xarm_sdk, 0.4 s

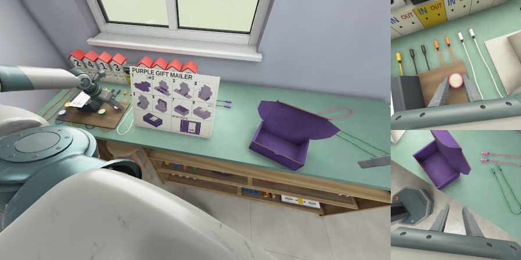R 573 -343 1002, 13 17 -98, 70 -71 -3, 40. L 401 743 828, 34 5 -94, 17 -99 1, 41. Base. Head 31 54. Camera 115 39 1451, 49 30 -81, 52 -85 0
right.set_servo_cartesian([572.5, -342.5, 1001.5, -178.2, -12.4, 44.0])
right.set_gripper_position(269)
left.set_servo_cartesian([400.6, 742.7, 828.1, 179.7, -20.1, 10.0])
left.set_gripper_position(271)
base.move(0.0, 0.0, 0.0)
head.move(31.5, 54.4)

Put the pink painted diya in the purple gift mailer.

right.set_servo_cartesian([572.8, -342.0, 1001.5, -178.2, -12.4, 44.0])
left.set_servo_cartesian([379.7, 714.1, 901.7, 180.0, -19.3, 9.2])
left.set_gripper_position(238)
base.move(0.0, -0.1, 0.0)
